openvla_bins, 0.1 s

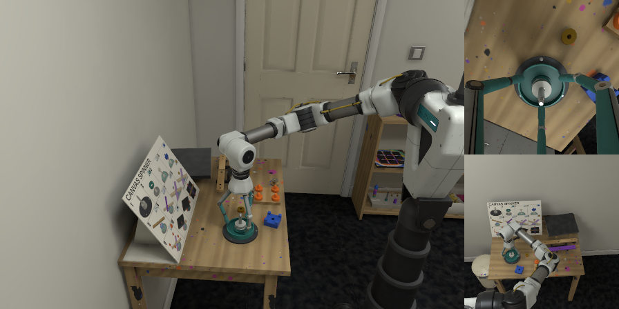R 29 246 1283, 0 87 50, 100 4 -7, 77, tips 0 -45 199, 39 22 200, -39 23 199. Base. Camera 900, 0 -87 -50

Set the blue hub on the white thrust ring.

128 115 121 128 128 128 113 128 128 128 128 128 128 128 128 128 128 128 128
